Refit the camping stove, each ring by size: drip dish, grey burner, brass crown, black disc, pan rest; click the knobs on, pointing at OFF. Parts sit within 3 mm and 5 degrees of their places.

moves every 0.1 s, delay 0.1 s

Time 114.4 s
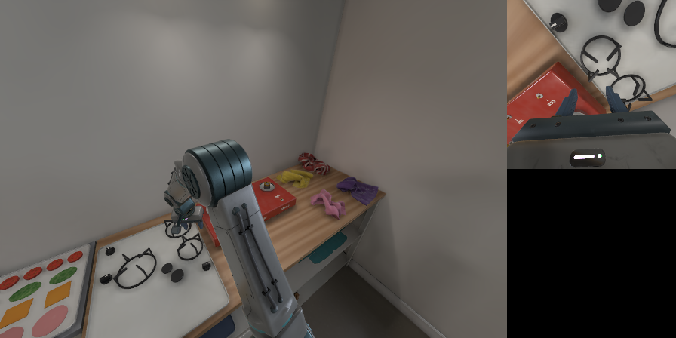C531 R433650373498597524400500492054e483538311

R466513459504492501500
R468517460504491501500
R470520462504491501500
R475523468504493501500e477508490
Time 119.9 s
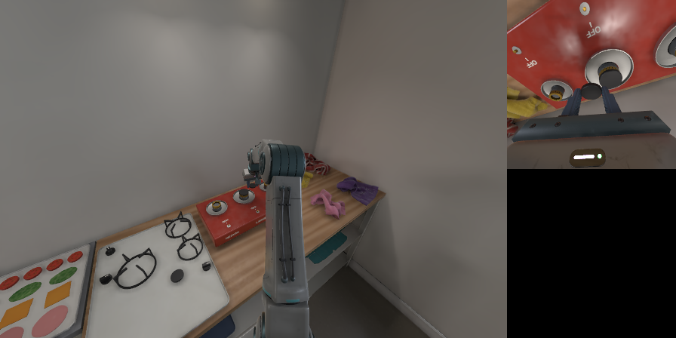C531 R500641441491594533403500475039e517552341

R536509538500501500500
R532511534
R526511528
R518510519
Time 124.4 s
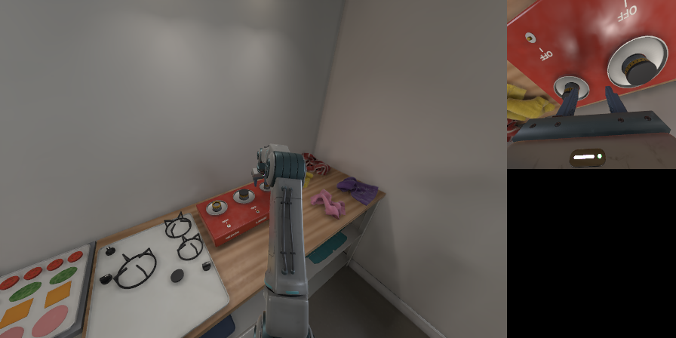C531 R508646446493595530403501475052e519559347

R464502453496499499500
R465503454496499499500
R465504454496499499500
R465505453495499499500
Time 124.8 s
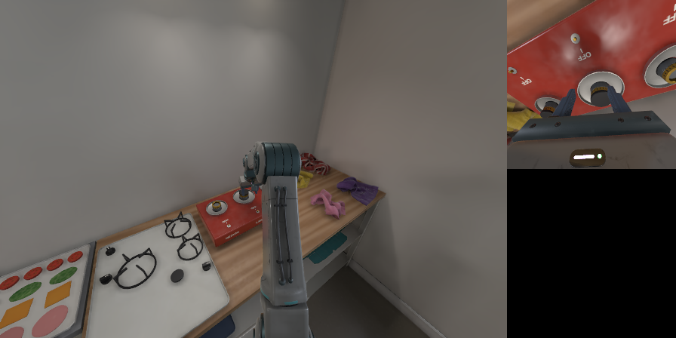C531 R492647427494597525404501473061e512548336

R464505454495499499500e487487481
R464506454496499499500
R465507454496499499500
R465507454496499499500
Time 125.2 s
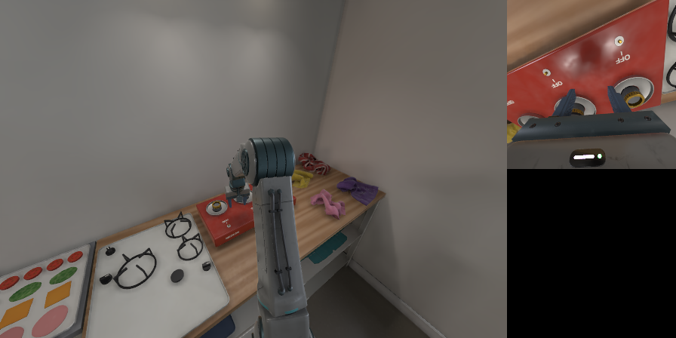C531 R477649407495598520404501472061e505542327

R464507454496499499500
R465508454496499499500
R465508454496499499500
R465509454495499499500
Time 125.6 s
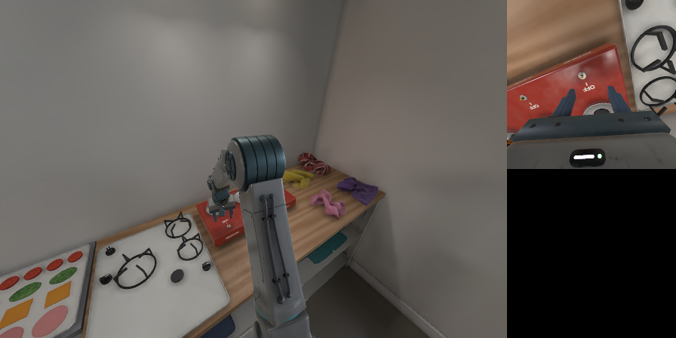C531 R462652387496599514404501471061e498539320

R465509455496499499500
R465510454496499499500
R465510454496499499500
R465512455496499499500
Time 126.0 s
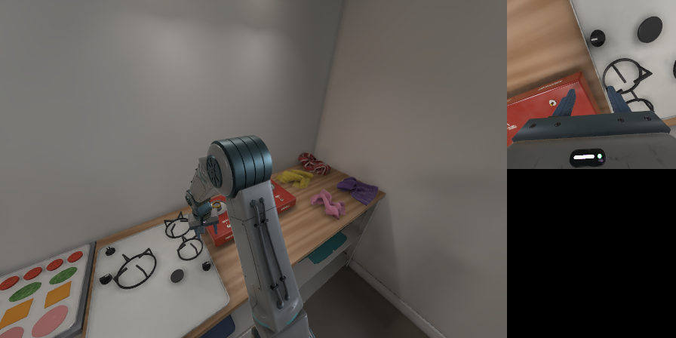C531 R448656368498600509405501469061e491538315

R465513455496499499500
R466514456496499499500
R470515461497499499500
R475515468497499500500
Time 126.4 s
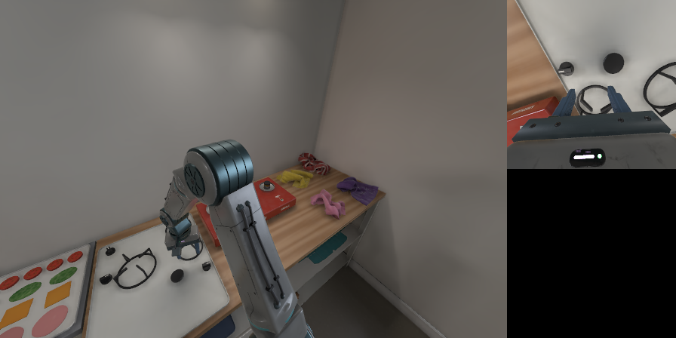C531 R433661349499600503405500468061e483539312

R483513478
R490510486499500500500
R495506493
hold
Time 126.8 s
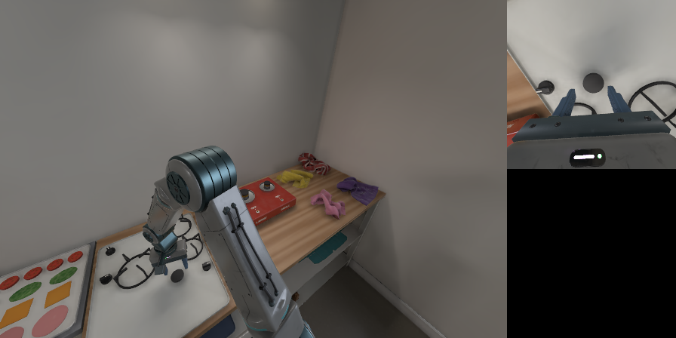C531 R425667339500600501405500467061e476542311

hold
hold
hold
R500505500
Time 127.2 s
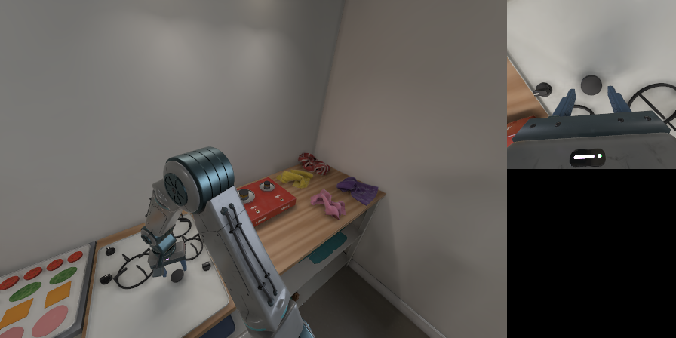C531 R424668338500600500405500467061e475542311

R500511500
R500516500e494508509
R500516500
R501513501
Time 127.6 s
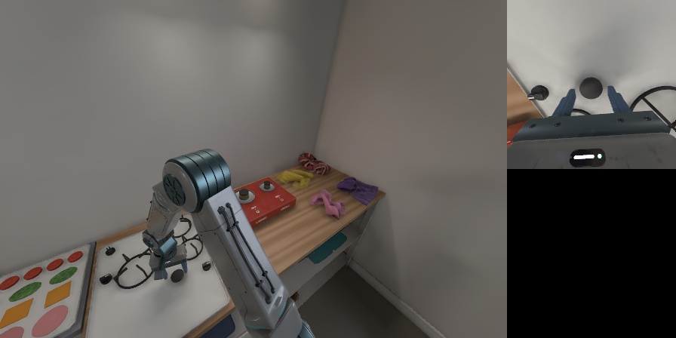C531 R424673338500600500405500467061e473545314

R500508500
R500506500
R500504500
R500502500
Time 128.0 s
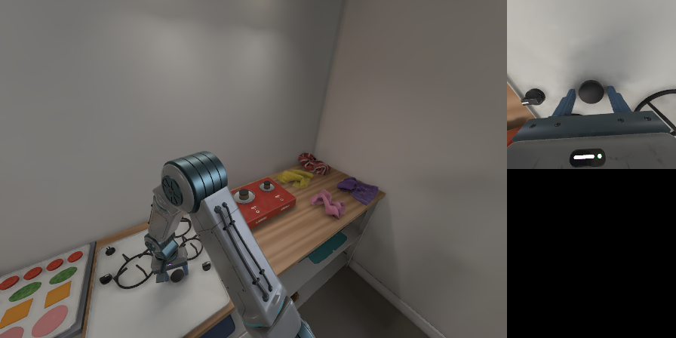C531 R424676338500600500405500467061e471546315

hold
R501500500500500500470
hold
hold
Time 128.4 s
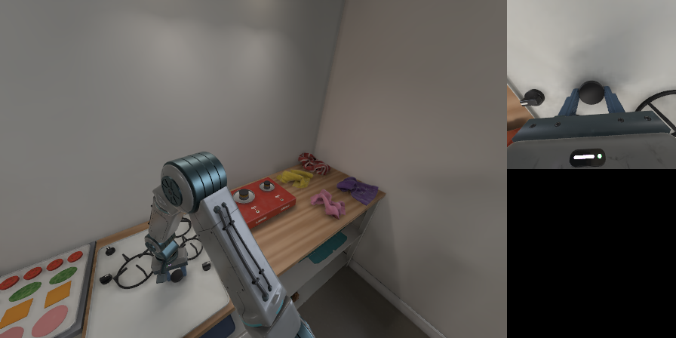C531 R425676338500600500405500467046e471546315

R500500500
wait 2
R500492500
R501482502
R504472511
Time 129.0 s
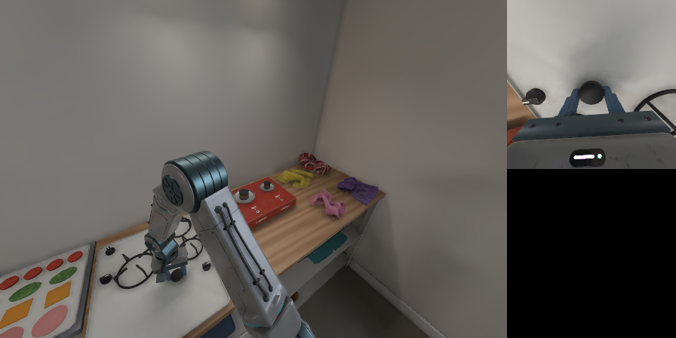C531 R425674338500600500405500467046e472546315

R507467521
R511467533
R514471542500499500500
R516476547
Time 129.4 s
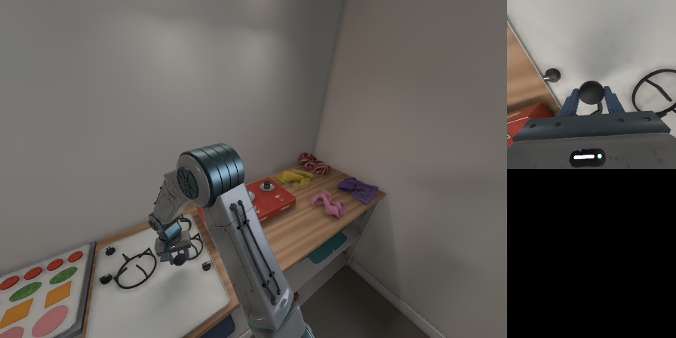C531 R428661349500600500406500467046e480541314

R516480548
R517483548
R517484549
R517486550
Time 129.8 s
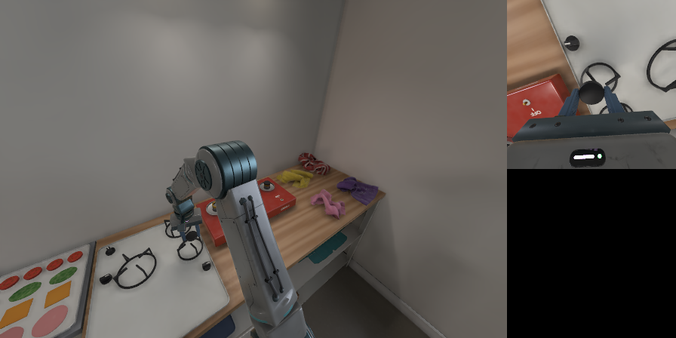C531 R435653369500600500406500466046e486542319

R517488551500499500500
R517490551
R517492551
R517494551
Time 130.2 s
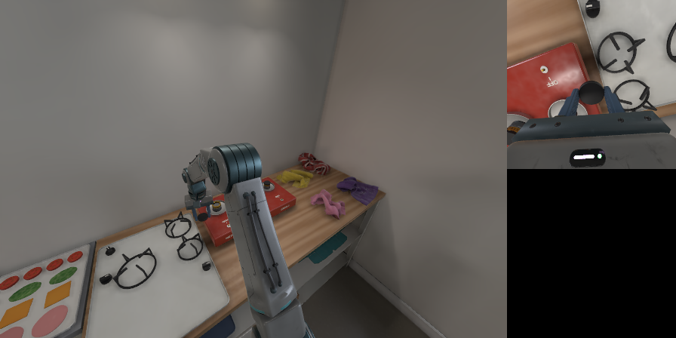C531 R442648390500600500406500466046e489546328

R517496550
R515499544
R513502537
R509504526
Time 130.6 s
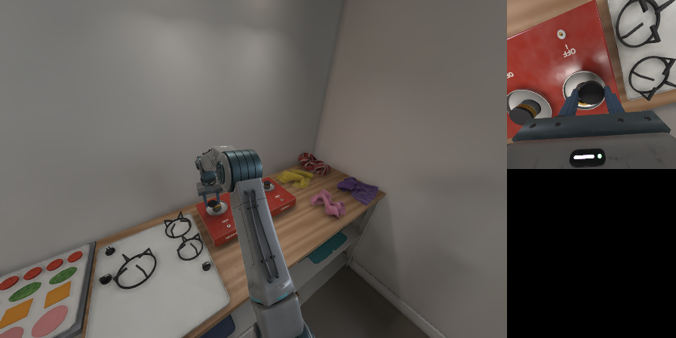C531 R449647410500600500406500466046e490554338

R506505516
R502503507
R500501501
hold
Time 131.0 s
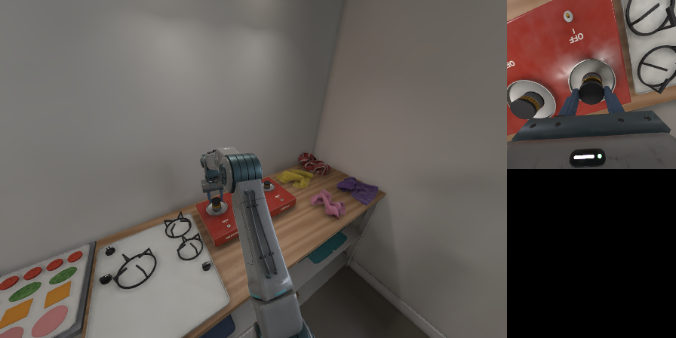C531 R451649416500600500406500466046e490559343

hold
R499504500500499500500
R499508500
R499509500
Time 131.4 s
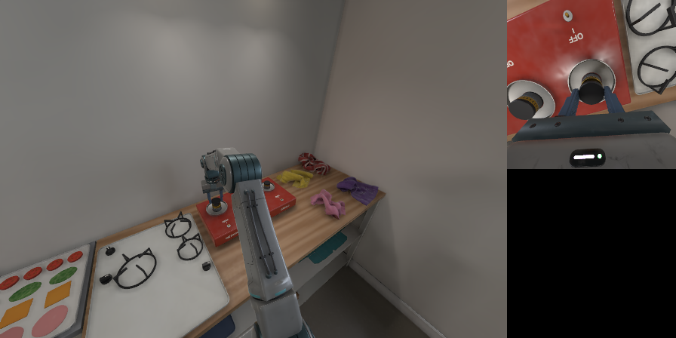C531 R451650416500600500406500465046e490559344

R500507500
R500506499
R500505500
hold
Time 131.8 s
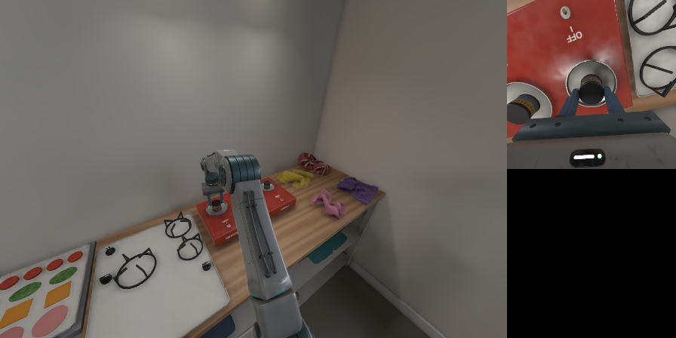C531 R451653416500600500406500465046e490561344

R500500500
hold
hold
R500500500500500500513
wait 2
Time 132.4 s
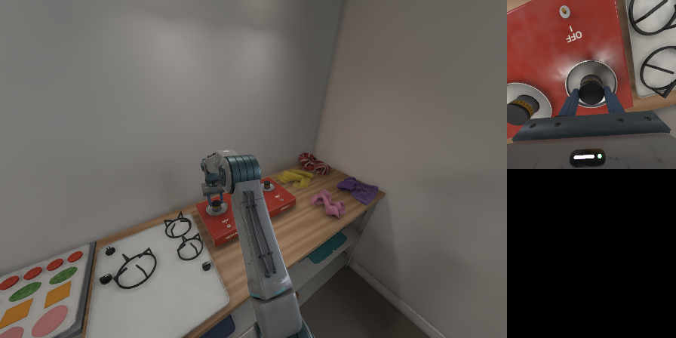C531 R451653416500600500406500465057e490561345

hold
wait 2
R499492499
R497485496
R488483485501497500500
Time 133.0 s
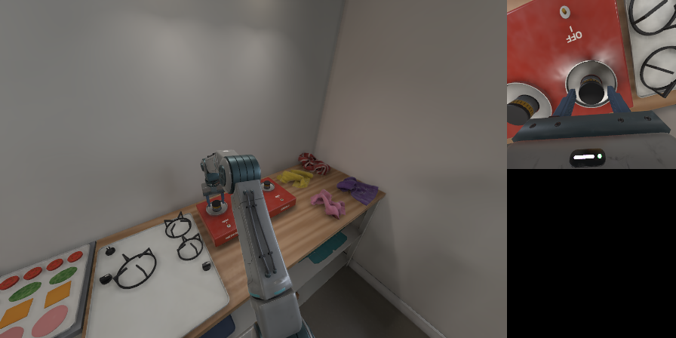C531 R451653416500600500406500465059e490561344

R479488472500494500500e498485485
R471491463500491500500
R469495460500489500465
R467498458500488500500
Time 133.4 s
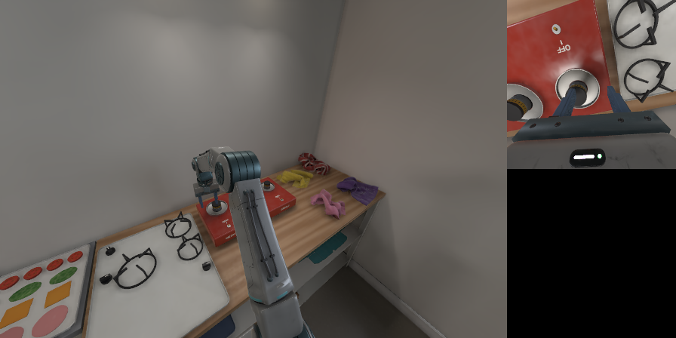C531 R441647404500600501410500456059e487553336

R467499457500488500500
R467500458500488500500
R468501458499488500500
R467502458499488500500
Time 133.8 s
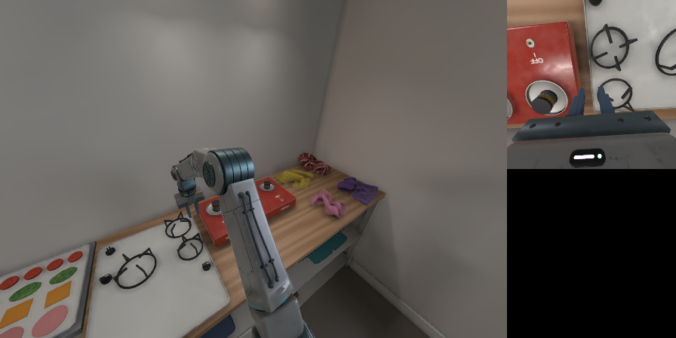C531 R429646388500600501418501443024e484550330

R467503458500488500500
R467504458500488500500
R467505458500488500500
R468506459500489500500
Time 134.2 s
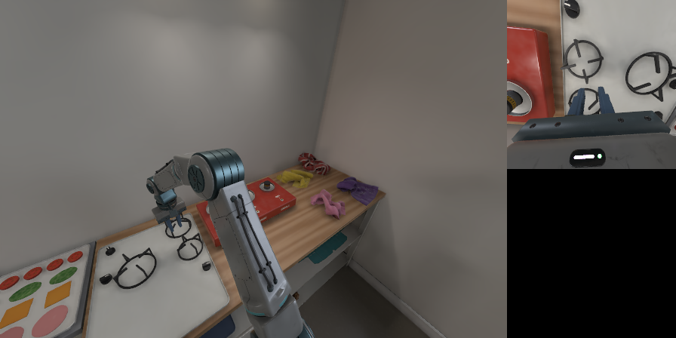C531 R415648370500600501430501429024e478548325

R468507458500489500500
R468509458500488500500
R469511460500488500500
R473513466500490500500
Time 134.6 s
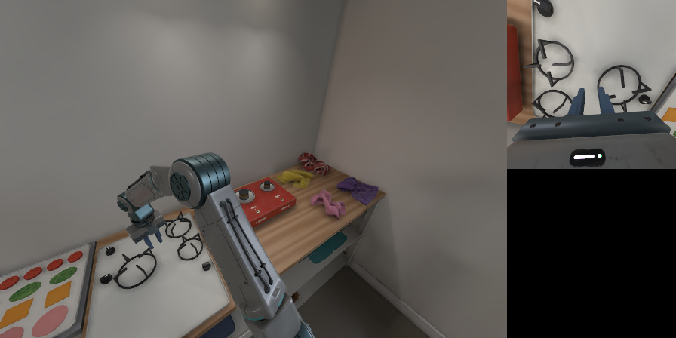C531 R401651353500600501443501418024e471549320

R478514473500493500500e485509499
R486513482500496500500
R492510489499498501500
R497506495
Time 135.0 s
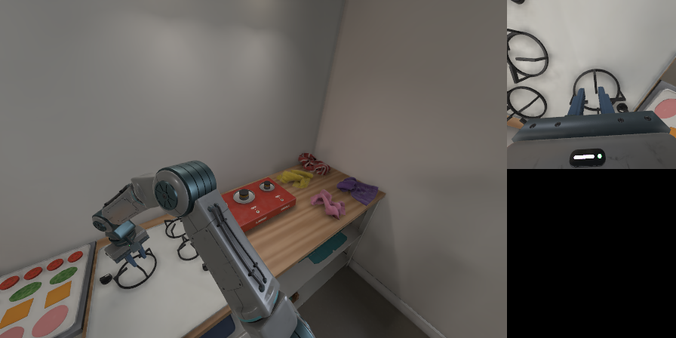C531 R392657341500600501452501412024e464553319

hold
hold
hold
hold
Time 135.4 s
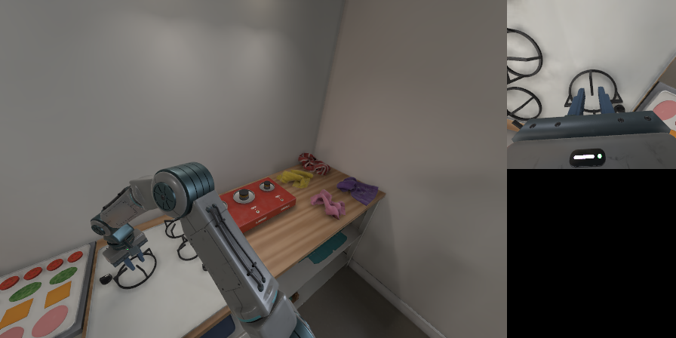C531 R391658340499600500453500412024e463554319

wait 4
R500508501
R500517500
R500520500
R500517500
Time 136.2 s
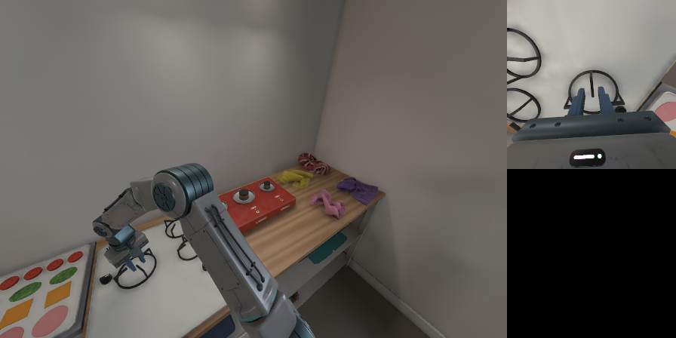C531 R391661340499600501453500412024e462555320

R500511500
R500507500
hold
hold
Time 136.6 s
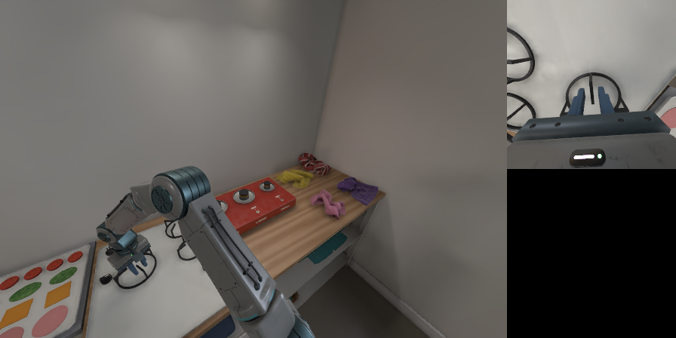C531 R391667340499600500453500412024e460557321

R500500500500500500476
hold
hold
hold
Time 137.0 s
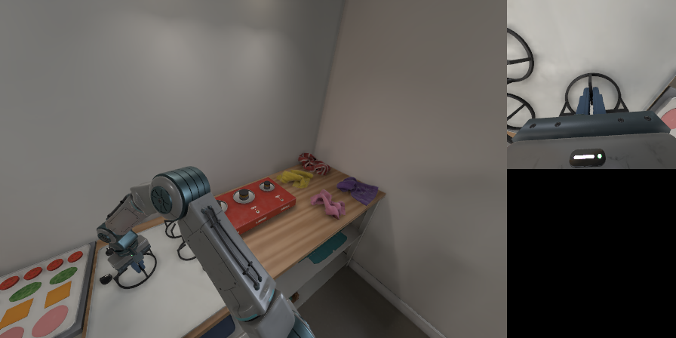C531 R391667340499600500453500412005e460557321

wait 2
R501491500
R503481503
R512472512501499500500
R523468521501498500500
R532469529500498500500
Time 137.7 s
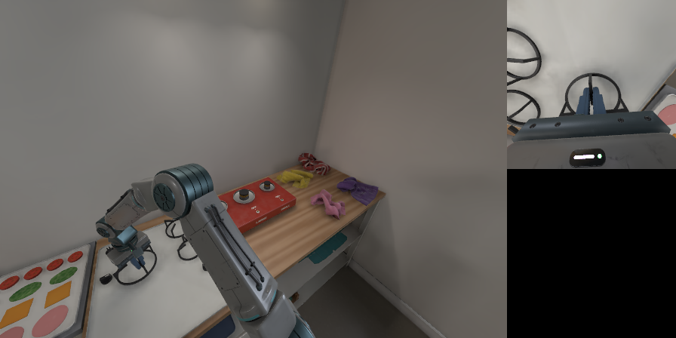C531 R393661342500600501453501412005e464554320

R537473534500497500500
R540478537500497500500
R540480537500497501500
R541482537500497500500
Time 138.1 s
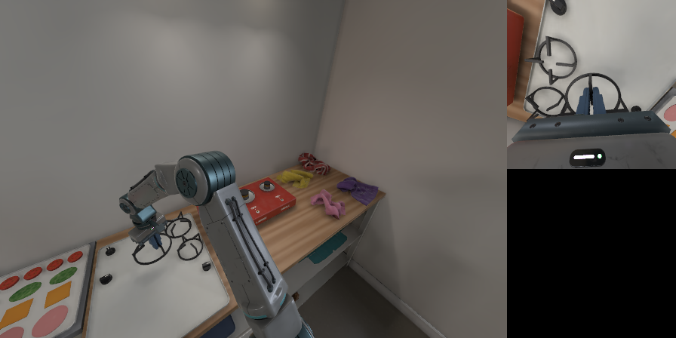C531 R408650355500600501457501410005e476547322

R541484537500496500500
R540485538500497500500
R541486539501497500500
R542486539501497500500
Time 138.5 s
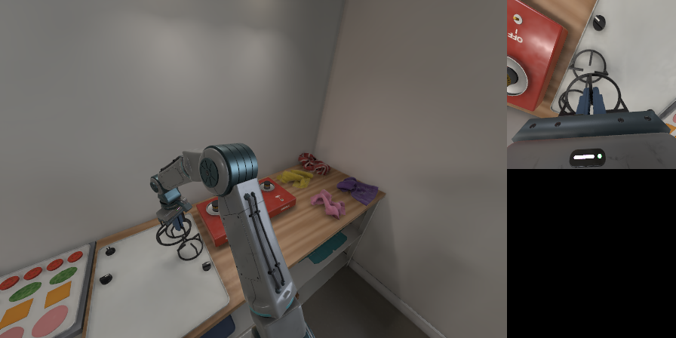C531 R425643371500600500462500408005e487544324

R542487538501497500500
R542488538500497500500
R541490538500497501500e522504513
R541491539500497501500
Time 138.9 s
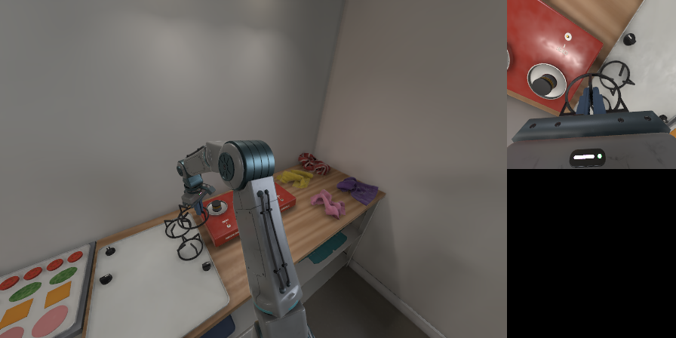C531 R443638387501600501466501406005e496544327

R542491539501496500500
R542492539501496500500
R542493539500497500500
R543494539500497500500
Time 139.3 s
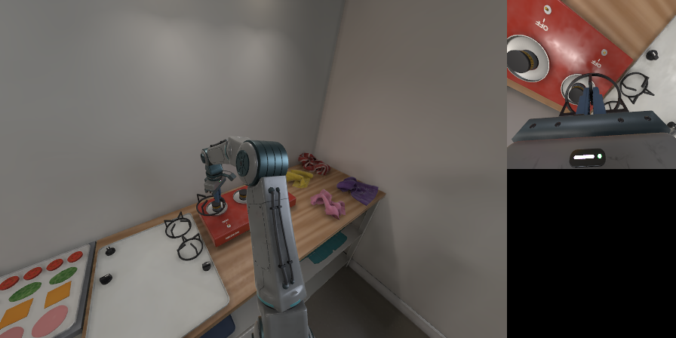C531 R460634404500600501472501404005e504546333

R542495539501497500500
R542497538501497500500
R542499539500497501500
R542504539500497501500
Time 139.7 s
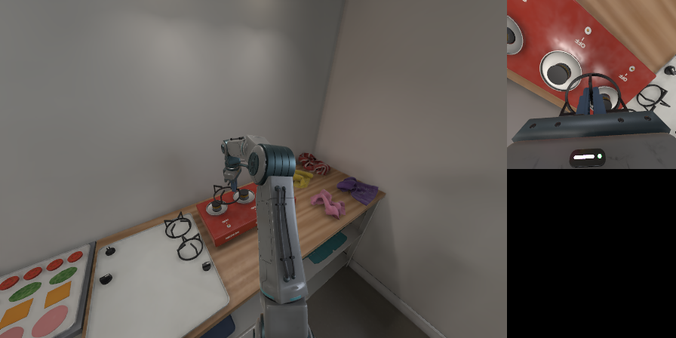C531 R478633420501600501476501403005e510553341

R540508537501497500500
R530517528501498500500
R520524518
R509524508
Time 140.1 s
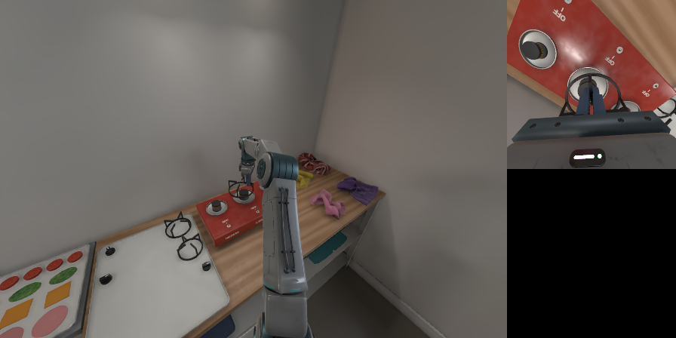C531 R494637435500600501480501402005e515563350

R502517502
R499508500
hold
hold
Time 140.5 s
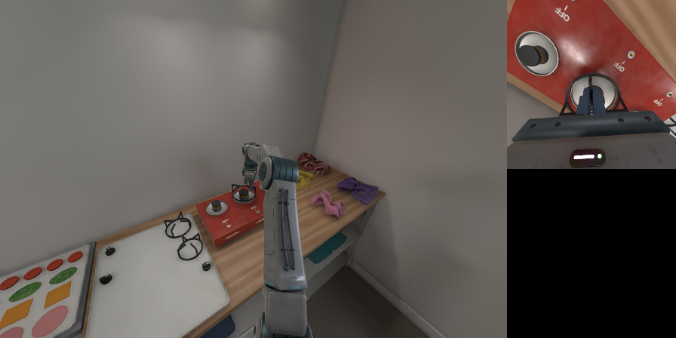C531 R497645437501600501480501402005e517567353

R500499499
R500500499
R500504499
R499507498
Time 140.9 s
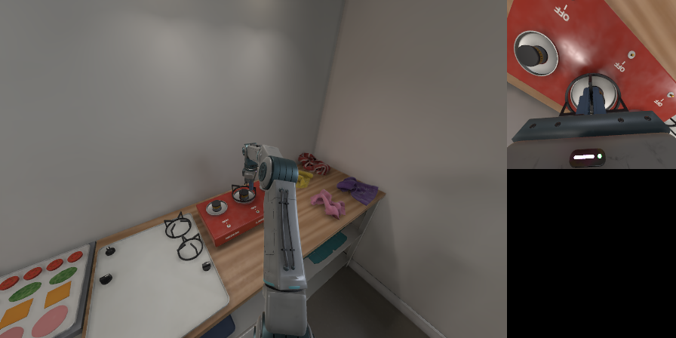C531 R497645437501600501480501402005e517567353

R499508499500499501500
R500506500
R500506500
R500505499
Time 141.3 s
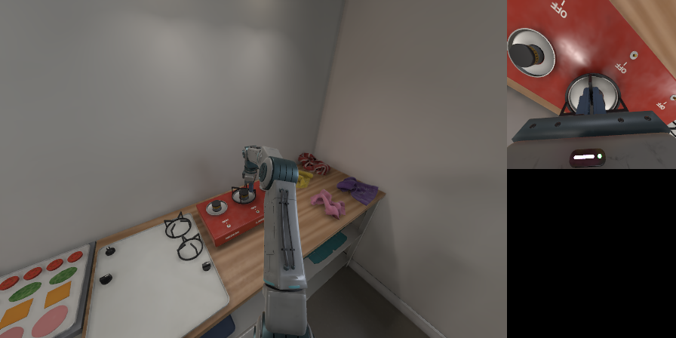C531 R497649437500600501481501402005e517568354

R500505499
R500504500
R500502500
hold
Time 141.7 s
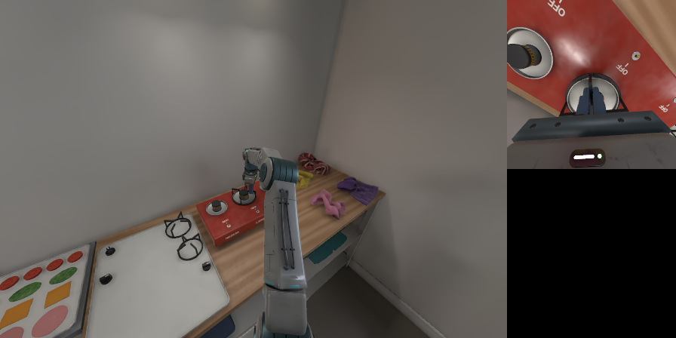C531 R496651437500600501481501402005e517568354

hold
R500499500
R500500500500500500513
hold
hold
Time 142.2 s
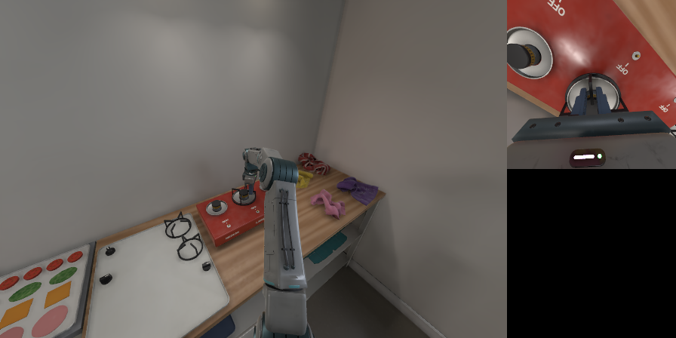C531 R496651437500600501481501402018e517568354

hold
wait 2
R500492500
R498484498500501500500
R490479488500502500500
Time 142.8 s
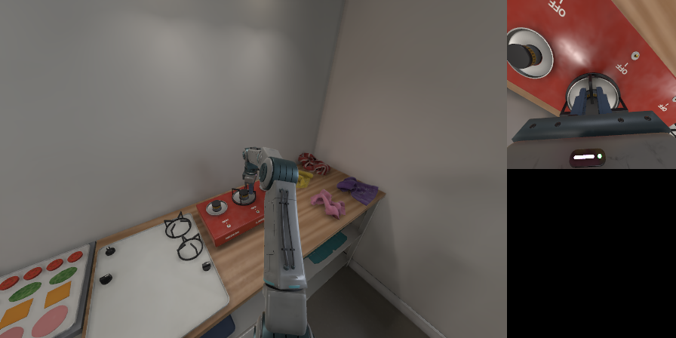C531 R497649437500600501481501402018e517568354

R481480477500503501500e499477482
R473486467501505502500
R469494461501507502506
R465500458500508503500
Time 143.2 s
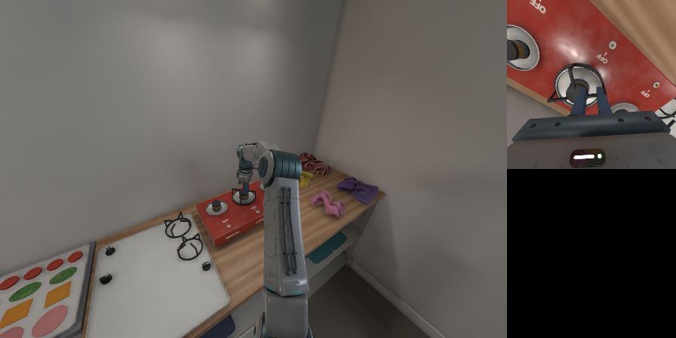C531 R488642426498600502475501403018e516559347

R464502458500508503500
R466504458501508503500
R466505458501508503500
R465507458501507503500
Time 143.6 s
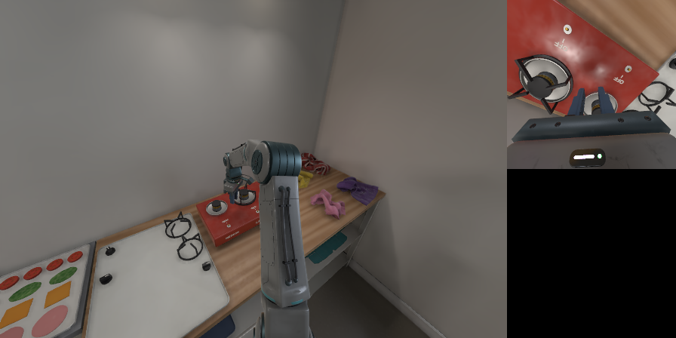C531 R473644408494600504463501407024e512548336

R466508459500507503500
R466508459501508503500
R466509459501508502500
R466510459501508502500
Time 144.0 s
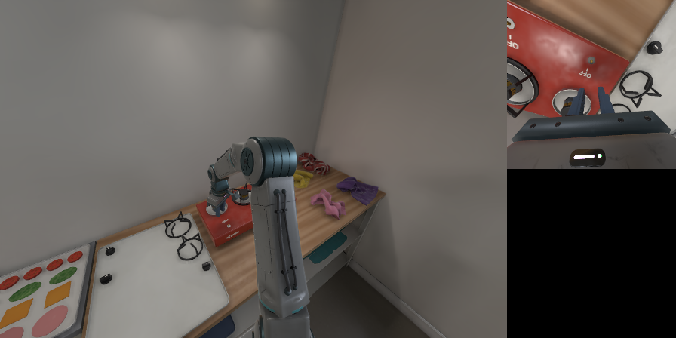C531 R458647391490599506453501412024e506542327

R466511460501507503500
R467512460501507503500
R468513461501507503500
R472514466501507502500
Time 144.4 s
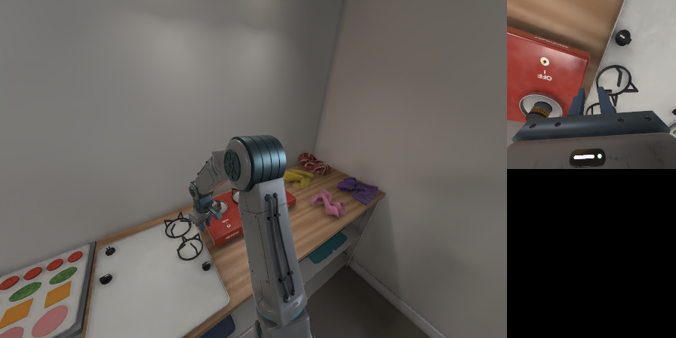C531 R444652374488599509444501417024e499539320

R477513472501505501500
R484511481501503501500
R490508488
R496505494
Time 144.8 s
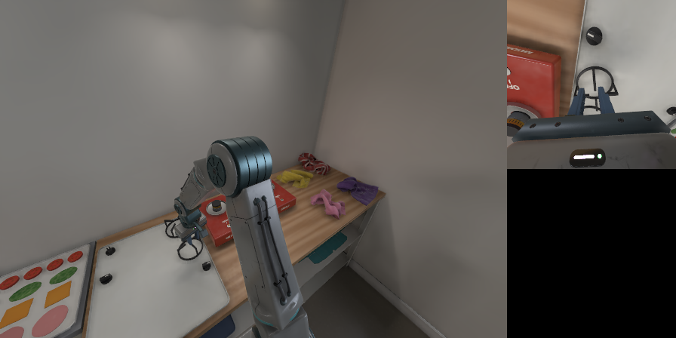C531 R436657364486598512438501421024e492538316

hold
hold
hold
R500505500
R499511500
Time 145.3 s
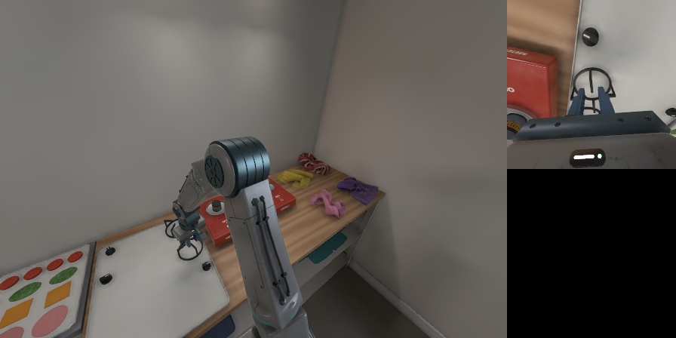C531 R435658363486598511438501421024e491538316

R499516501
R500516501
R501513500
R501509499
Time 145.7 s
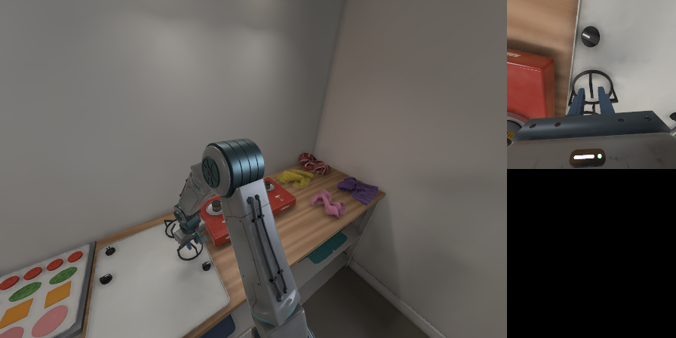C531 R435664363486598511438501421024e489541319

R500505500
R500504500
hold
hold
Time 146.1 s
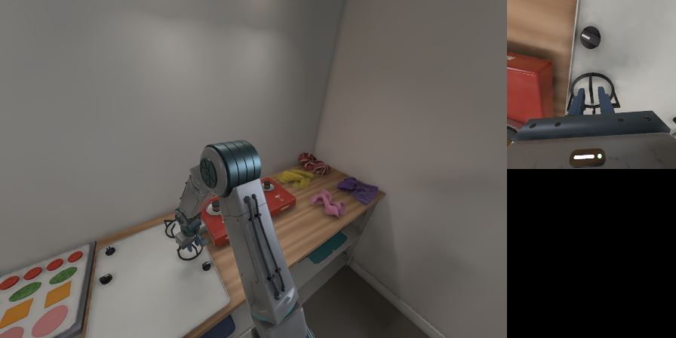C531 R435666363486598511438501421024e488542320

R500500500
R500500500500500500476
hold
hold
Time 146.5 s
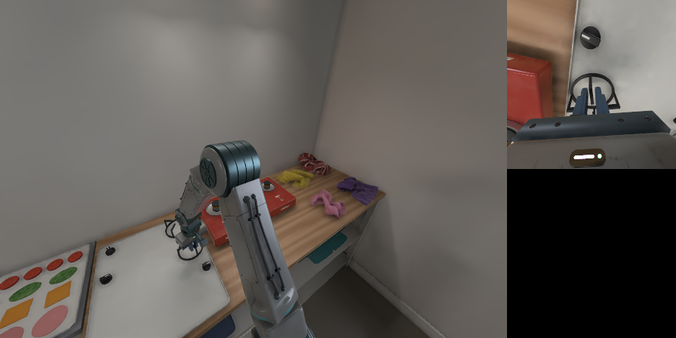C531 R435667363486598511438501421005e487542321

hold
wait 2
R500491500
R501480501500501500500
R505465506500504500500
